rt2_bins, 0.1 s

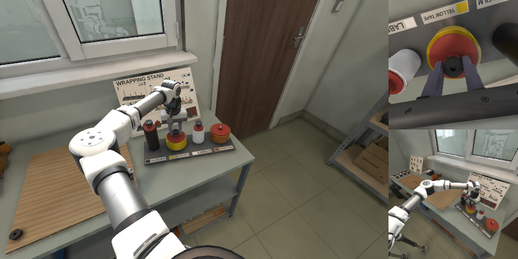R 816 220 106, 0 -1 -100, -38 92 -1, 31. Base. Camera 252 16 660, 72 15 -67, 20 -98 0

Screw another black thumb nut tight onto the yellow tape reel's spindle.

0 128 128 128 129 127 86 195 128 128 128
